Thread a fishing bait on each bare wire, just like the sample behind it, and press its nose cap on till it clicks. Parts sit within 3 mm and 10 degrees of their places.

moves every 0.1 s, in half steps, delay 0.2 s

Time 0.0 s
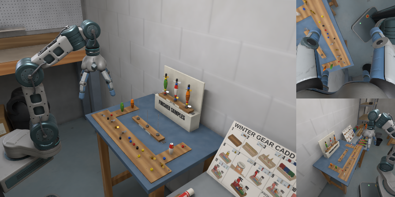C528 R445608478500600500414500552161t500407658i593500658m500593658r407500658e389578450

hold
B503500495
B512500484
B524499467
R503502503 B535499452
B543498442
B548497435
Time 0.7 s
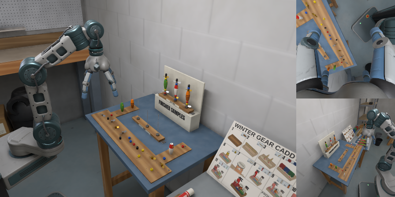C528 R452608476500600500419500559161t500407658i593500658m500593658r407500658e394578453

R502500498 B550497431
B549497434
B546497440
B539498449
B530499462
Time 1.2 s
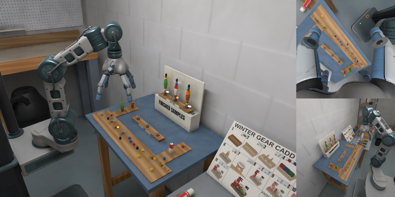C528 R474608467500600500439500579161t500407658i593500658m500593658r407500658e410578460

R496498500 B518499477
B507499491
R496498501
hold
R502502502
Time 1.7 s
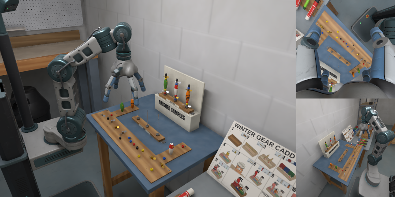C528 R478608465500600500443500582161t500407658i593500658m500593658r407500658e416578462

hold
hold
B500500500
E509507
E528522
E547537
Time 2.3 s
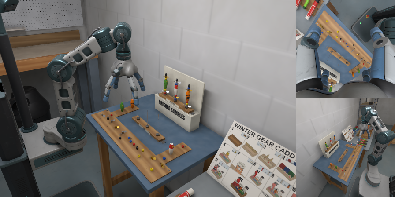C528 R479608465500600500443500582161t500407658i593500658m500593658r407500658e416578462

E551540
E536528
hold
hold
hold
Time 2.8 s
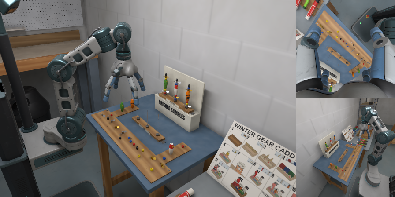C528 R479608465500600500443500582161t500407658i593500658m500593658r407500658e416578462

hold
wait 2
R500504502500502500500t500501500i499500500m500499500r501500500
R502510502500504500500t500505502i492500503m500492503r508500503
R502516504500506500500t500504500i496500500m500496500r504500500
R502522506500508500500t500506502i491500503m500491503r509500503
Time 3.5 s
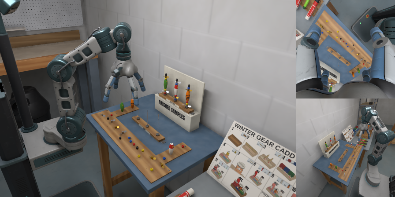C528 R479608465500600500444500583161t500407658i593500658m500593658r408500658e415578462

R503532508500512500500t500501498i500500498m500500498r500500498
R505540508500514500500t500508499i493500499m500493499r507500499
R505548510500516500500t500509499i493500498m500493498r507500498
R505552512500518500500t500511500i491500499m500491499r509500499
R507552513500520500500t500511500i490500499m500490499r510500499
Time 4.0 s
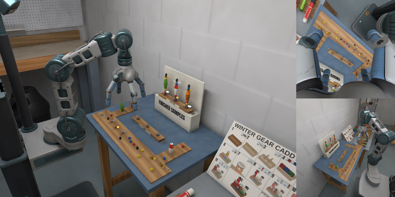C528 R480617467500600500453500588148t500417658i584500658m500584658r416500658e412578462

R507552513500520500500t500511500i489500500m500489500r511500500
R505554512500520500500t500511500i489500500m500489500r511500500
R505554512500520498500t500511500i488500500m500488500r512500500
R507552511500520498500t500511500i489500500m500489500r511500500
R507552513500520500500t500511500i489500500m500489500r511500500
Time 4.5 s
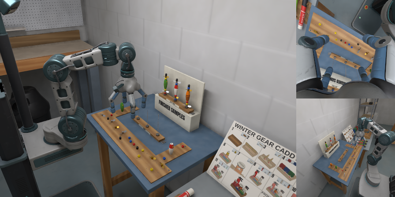C528 R482633471500600500472500596112t500436658i566500658m500566658r434500658e411578463

R507554513500520500500t500512500i488500500m500488500r512500500
R507554513500518498500t500512500i488500500m500488500r512500500
R505552512500518498500t500512500i488500500m500488500r512500500
R505552512500520500500t500513500i488500500m500488500r512500500
R507554513500520500500t500513500i487500500m500487500r513500500
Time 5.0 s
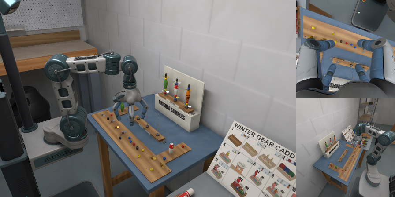C528 R483646474500600500488500599080t500452658i551500658m500551658r449500658e412578464

R507552513500520500500t500513500i487500500m500487500r513500500
R505548510500518498500t500512500i487500500m500487500r513500500
R505542510500516498500t500510500i487500500m500487500r513500500
R503534508500512500500i488500500m500488500r512500500
R504528506500510500500t500506499i494500499m500494499r506500499
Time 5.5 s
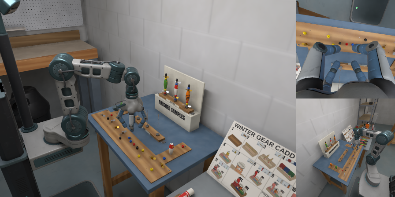C528 R485661477500600500508500600038t500473658i531500658m500531658r469500658e416578466

R502518504i494500499m500494499r506500499
R500512502500504500500t500507497i491500496m500491496r509500496
Rt500501500i497500500m500497500r503500500
Rt500505498i493500497m500493497r507500497
Rt500497501i503500501m500503501r497500501
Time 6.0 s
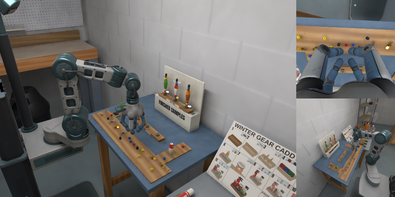C528 R486666478500600500513500599020t500481656i520500656m500520656r480500656e418578467

Rt500498501i502500501m500502501r498500501
Ri503500502m500503502r497500502
hold
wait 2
R500514504500498500500
R500528506500496500500
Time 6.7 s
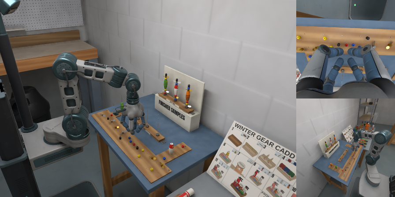C528 R486666478500600500513500599023t500479657i521500657m500521657r479500657e418578467

R500536506500496500500
R500532504500496498500
R500520504
R500506502
hold
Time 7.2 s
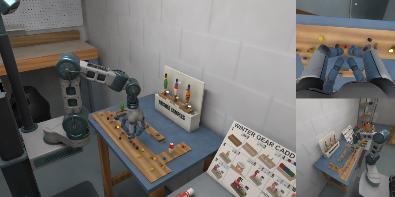C528 R486674480500600500510500600023t500479657i521500657m500521657r479500657e421578468

hold
R500510500
R500520500
R500538498
R500550498
R500554498
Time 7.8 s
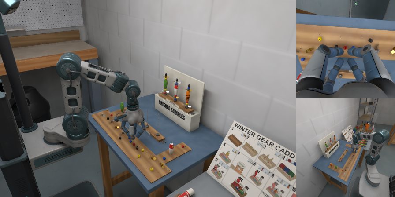C528 R486678479500600500510500600023t500479657i521500657m500521657r479500657e423578468

R500546500
R500532500500500500500
R500518500t500505500i495500500m500495500r505500500
R500510500
R500506500t500505500i495500500r504500500
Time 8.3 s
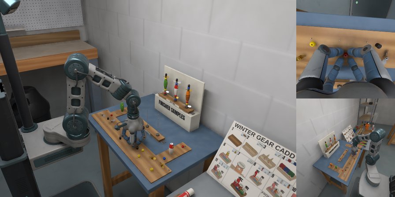C528 R486688479500600500510500600022t500479657i521500657m500521657r480500657e430579469

Rt500505500i495500500m500495500r505500500
Rt500505500i495500500
Rt500505500i495500500m500495500r504500500
Rt500501499i498500499m500498499r502500499
Rt500504497i494500496m500494496r507500496
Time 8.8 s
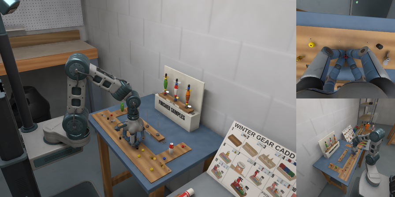C528 R486688479500600500510500600008t500487658i514500658m500514658r486500658e430579469

Ri492500495m500492495r508500495
Rm500493496
Rt500504498i493500497m500494497r507500497
hold
R498498500
R498488502
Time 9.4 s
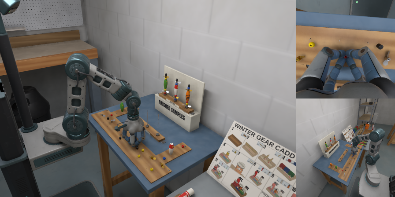C528 R486689479500600500510500600007t500487657i514500657m500513657r487500657e430579469

R500466506
R501442512e469496490
R502424532500502500500
R502416552
R505420575500502502500
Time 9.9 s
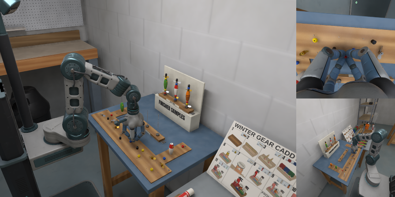C528 R486677482501600500511500599007t500487657i514500657m500513657r486500657e423578468

R506428587500504502500
R505434593
R505440597502502500500
R505444601502502500500
R505446601500504502500
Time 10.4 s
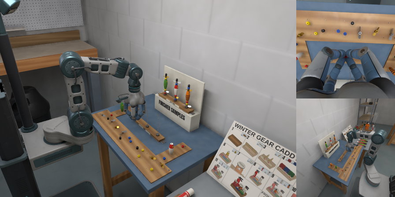C528 R487657507501600500513500599007t500487657i514500657m500513657r486500657e423578475

R505448603
R505452601500502500500
R506460591502502500500
R504468579
R504482552500502500500
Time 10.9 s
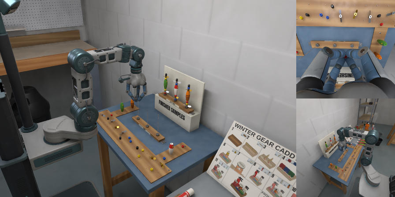C528 R488645531500600500516500599007t500487657i514500657m500513657r486500657e430578488

R502494528
hold
hold
R500500500
hold
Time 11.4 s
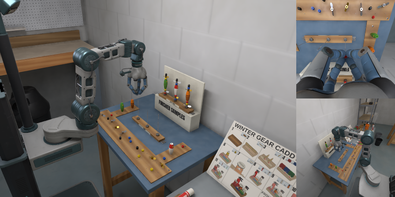C528 R488642539500600500517500599007t500487657i514500657m500513657r486500657e432579493

R500502500
R502512500
R504524500
R504524500
R502516500
R500512500
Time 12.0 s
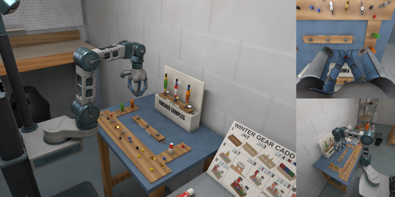C528 R489646539500600500517500599007t500487657i514500657m500513657r486500657e433579493

R500514500
R500512500
R500512500
R500514500
R500520500
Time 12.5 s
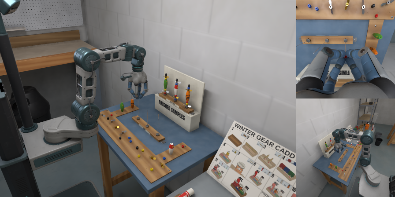C528 R489650539500600500517500599007t500487657i514500657m500513657r486500657e433579493

R500534500
R500550500
R500570500
R500586500
R500582500
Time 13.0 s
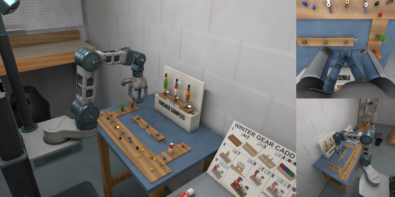C528 R489664539500600500517500599007t500487657i514500657m500513657r486500657e435579494

R500566500
R500540500r508499496
R500518500
hold
hold
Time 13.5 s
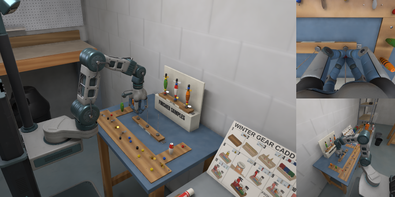C528 R489676539500600500517500599007t500487657i514500657m500513657r487500657e439581497

R500500500
hold
Rt500503499i494499497m500496498r506499497
R500498500t500501499i498500499m500499499r502500499
R500494500t500499500i501500500m500501500r499500500
R500484500t500497500i503500500m500503500r497500500
R500468500t500495500i505500500m500505500r495500500
R500438500t500494500i506500500m500505500r494500500
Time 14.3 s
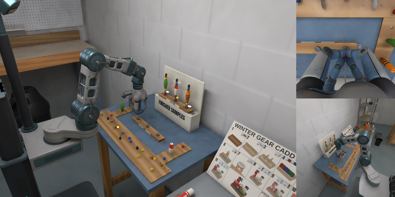C528 R489675539500600500517500599011t500485657i516500657m500515657r485500657e438580497

R500414500i504500500
R498404500
R494410502r499500500e487498487
R471434506500496502500
R445462512500492502500
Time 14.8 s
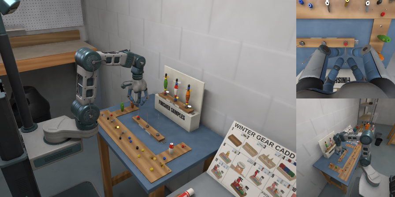C528 R489656539501600500517500599021t500480657i521500657m500520657r479500657e433579493

R418490520500488500500
R400512523500484500500
R394526522500484502500
R394534522498484502500
R396538525500484502500
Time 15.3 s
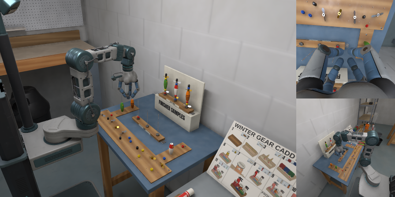C528 R467652543501600500505499600022t500480657i521500657m500520657r479500657e423578486

R398540523500484502500
R400542521500484502500
R404540521500484502500
R418534518500486502500
R441524514500490502500
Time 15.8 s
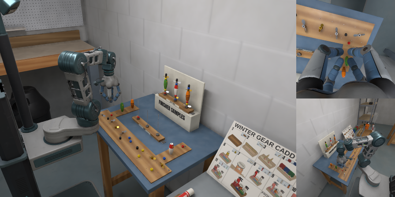C528 R442661549501600500492500600022t500480657i521500657m500520657r479500657e421580482

R465514508
R484506505502498502500
hold
hold
hold
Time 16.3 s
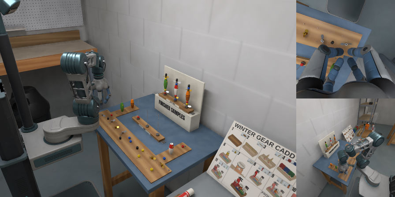C528 R431666551500600500486500599022t500480657i521500657m500520657r479500657e422580483

R500508500
R500520500500498500500
R500538500500496500500
R500552498500494500500e512490523
R498562498500492500500e518488531
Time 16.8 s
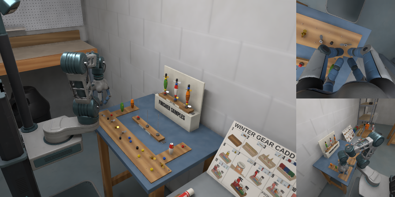C528 R431669551500600500485500599022t500480657i521500657m500520657r479500657e422580485

R498564498500490500500e514494535
R498558500e508500533
R500548500e506502529
R500532498
R500518500t500504500i496500500m500496500r505500500
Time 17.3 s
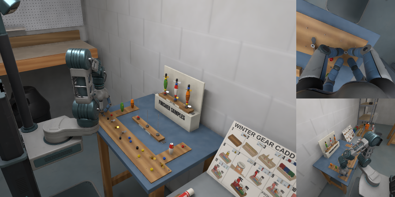C528 R430686551500600499479501598022t500480657i521500657m500520657r479500657e425578494

R500510502
R500506500t500504500i496500500r505500500
Rt500504500i496500500m500496500r504500500
Rt500504500i496500500m500496500r505500500
Rt500504500i496500500
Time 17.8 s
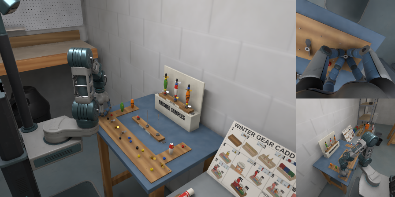C528 R430689551500600500479500598013t500484657i517500657m500516657r484500657e425578495

Rt500504500i496500500m500496500r499500500
Rt500501500i499500500m500499500r501500500
Rt500503498i495500497m500495497r506500497
Rt500504497i493500496m500492496r510500495
Rr509500496
R500504498m500494497r507500497
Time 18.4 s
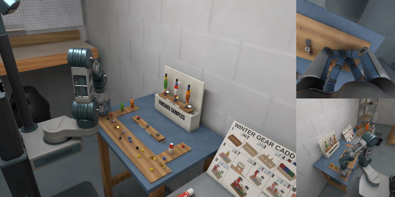C528 R430689551500600500479500598007t500487657i513500657m500513657r487500657e425578495

R500498498m500494497
R500488498
R504464498500502500500
R512440497500506500500
R533424492500510500500
R553418488500514500500
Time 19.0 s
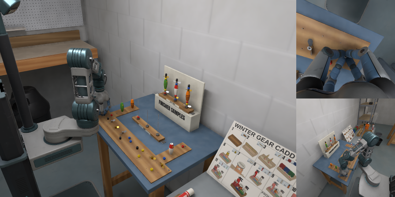C528 R432681551500600500481500598007t500487657i513500657m500513657r487500657e425578490

R571420485498516500500
R584428482498516500500
R591436483500516500500
R596440479500516500500
R598444479498518500500e517498509
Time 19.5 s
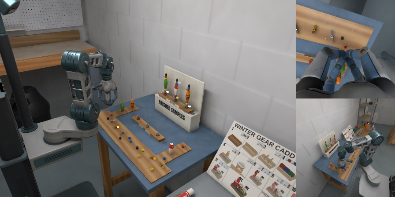C528 R451661547500600501494499600007t500487657i513500657m500513657r487500657e423578482

R598446479498518500500
R600450477500516498500
R598452479500516498500
R592458481498516498500
R579468484498512498500
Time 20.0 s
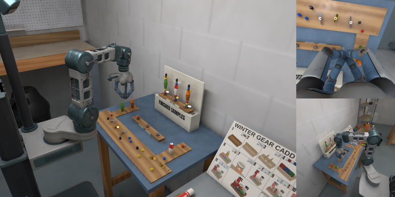C528 R474648542500600501508499600007t500487657i513500657m500513657r487500657e430578486

R553482490500508500500
R528492496500504500500
R512498499500502498500
hold
R500500500
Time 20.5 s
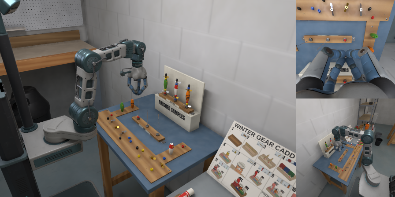C528 R489642539499600500516500599007t500487657i513500657m500513657r487500657e436580491

hold
R500504500
R500520500
R500536500
R500536500
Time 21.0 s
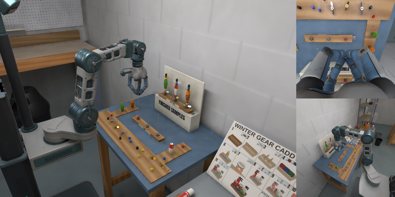C528 R489644539500600500516500599007t500487657i513500657m500513657r487500657e435580490

R500528500
R500522500
R500522500
R500534500m499493496r508500496
R500550500
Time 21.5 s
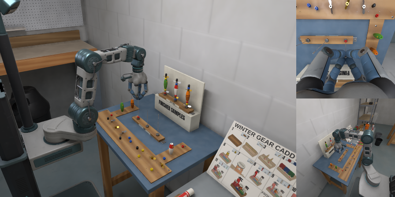C528 R489652539500600500516500599007t500487657i513500657m500513657r487500657e436580490

R500572500
R500584500
R500582500m499494497
R500566500
R500540500
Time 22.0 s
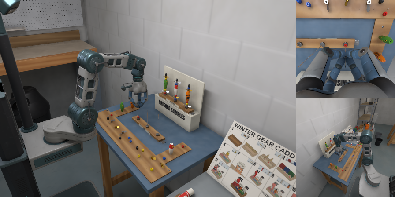C528 R489671539500600500516500599007t500487657i513500657m500513657r487500657e439581493

R500518500
hold
hold
R500500500
hold
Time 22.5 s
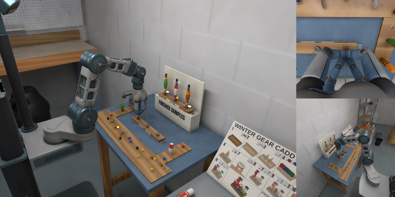C528 R489676539500600500516500599007t500487657i514500657m500513657r487500657e440582494

Rt500503499i496500498m499495498r506500498
R500498500t500501499i499500499m500498499r502500499
R500494500t500499500i501500500m500501500r499500500
R500484500t500497500i503500500m500503500r497500500
R500468500t500495500i505500500m500505500r495500500
R500438500t500493500i506500500m500506500r494500500
R500414500t500495500i504500500
R500406498
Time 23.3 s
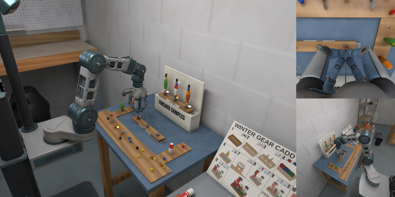C528 R489666539500600500516500599019t500481657i519500657m500518657r481500657e438581492

R500414494
R502436472t500500501
R502460444498496502500
R504484412500492502500
R506504396500490500500e476498438
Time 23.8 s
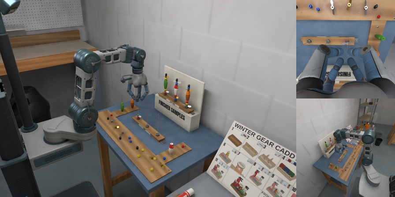C528 R489649533500600500515500599022t500479658i520500657m500520657r479500658e433579487

R504516390500490500500
R504522390500490500500
R506530392498488500500
R506532392498488500500
R506536394500490500500
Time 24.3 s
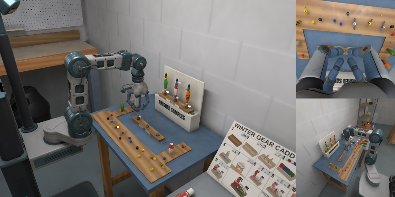C528 R491655501500600500504500600022t500479658i520500657m500520657r479500658e427579472

R506538394500490500500
R503540396498490500500
R503542398498490500500
R505544400500490500500
R505546404500492500500
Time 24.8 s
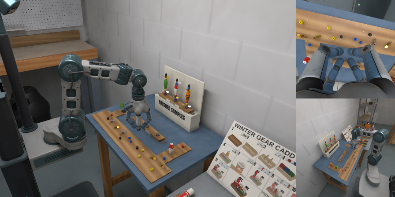C528 R492665473500600500494500600022t500479658i520500657m500520657r479500658e424579463

R503538424498494498500
R502528448498494498500
R500516472
R501508486
hold
